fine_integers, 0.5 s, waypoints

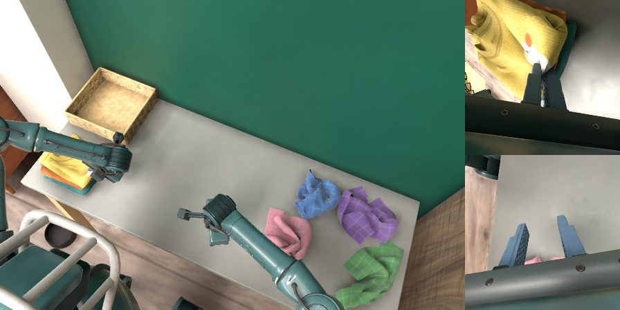R 375 -172 893, 8 8 -99, 86 50 12, 40. L 416 256 838, 1 62 -78, 0 -78 -62, 5. Base. Camera 75 -297 1911, 46 15 -88, 39 -92 5
37463,-17175,89337,15496,26907,1801,4035,41616,25645,83829,-24722,9,-161,548,0,0,0

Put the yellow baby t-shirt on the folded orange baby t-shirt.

37471,-17179,89333,15497,26908,1800,4035,41617,25559,83836,-24800,10,-162,1875,-14,-1,-1
